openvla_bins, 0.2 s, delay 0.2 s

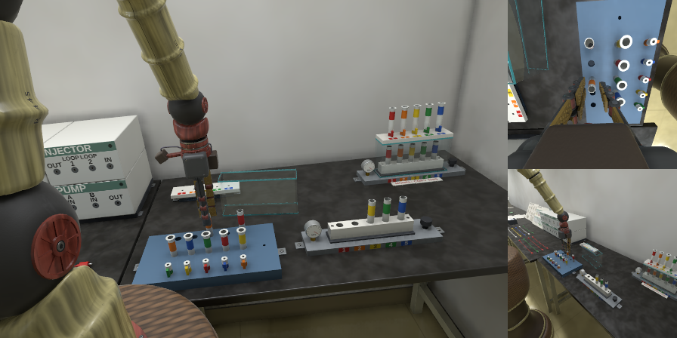R -119 112 859, 9 90 43, 6 43 -90, 30. Base. Camera 1352, -9 -90 -43

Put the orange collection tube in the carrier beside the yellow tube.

128 128 128 128 127 128 58 128 128 128
